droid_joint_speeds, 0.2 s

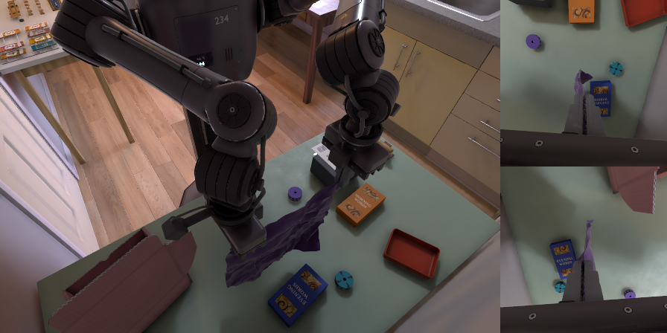R joints 120 4 -134 54 -76 48 34, 625 -128 308, 0 0 -100, -98 -17 0, 2. L joints 125 13 -127 72 -75 41 63, 580 123 312, 0 0 -100, 99 17 0, 2. Torso joints 760. Base. Camera 847 -184 805, -59 23 -77, 40 92 -3

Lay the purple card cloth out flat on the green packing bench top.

[-0.11, 0.03, 0.03, 0.00, 0.08, -0.11, 0.05, 0.99, -0.11, 0.03, 0.01, 0.04, 0.09, -0.16, 0.07, 0.98, 0.000, 0.000, 0.000, 0.00]
